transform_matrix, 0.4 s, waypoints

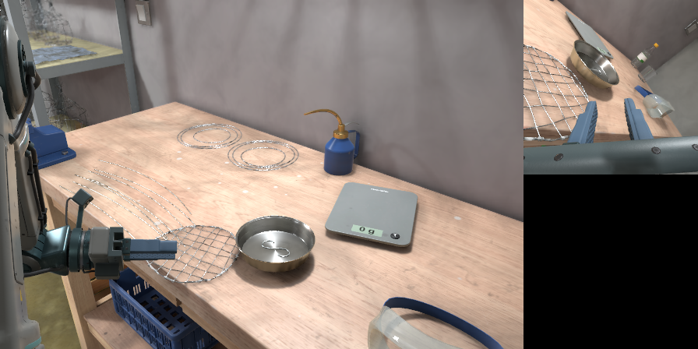R 410 226 74, 78 -60 -17, -29 -59 75, 34. Camera 62 -287 527, 67 58 -46, 65 -76 -1
matrix: 0.549 -0.291 0.784 0.410 0.542 -0.590 -0.599 0.226 0.637 0.753 -0.166 0.074; gripper: 0.034

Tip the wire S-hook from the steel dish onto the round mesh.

matrix: 0.509 -0.488 0.710 0.448 0.157 -0.758 -0.633 0.181 0.847 0.433 -0.309 0.084
